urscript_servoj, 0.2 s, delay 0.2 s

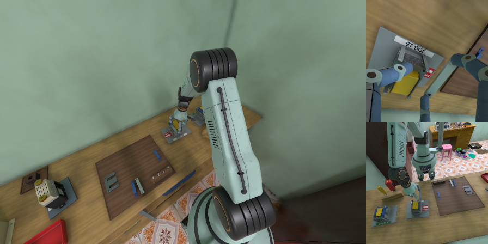R joints 19 37 99 18 44 -119, 495 -124 135, 2 20 -98, 7 98 20, 78, tips 0 -34 145, 49 23 146, -49 23 147. Torso joints 316. Base. Camera 34 164 768, 55 -39 -73, -58 -82 0
servoj([0.3371, 0.6447, 1.7223, 0.3206, 0.7702, -2.0693])
rq_move(114)
set_thumb([0.000, -0.034, 0.145])
set_index([0.049, 0.023, 0.146])
set_middle([-0.049, 0.023, 0.147])
set_torso([0.316])
set_base([0.000, 0.000, 0.0000])

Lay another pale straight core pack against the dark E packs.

servoj([0.4967, 0.8781, 1.3062, 0.3465, 1.0171, -2.1285])
rq_move(141)
set_index([0.034, 0.020, 0.145])
set_middle([-0.034, 0.020, 0.146])
